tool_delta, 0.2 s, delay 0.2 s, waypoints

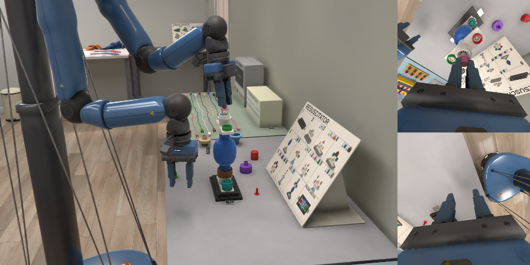R -65 513 1047, 0 100 0, -99 0 17, 40. L 72 322 1211, 12 99 -12, 74 -1 67, 14. Base. Camera 623, -1 33 94, 100 3 0

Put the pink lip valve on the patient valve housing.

R500500499500501501500 L498498504500500500495 B500500500
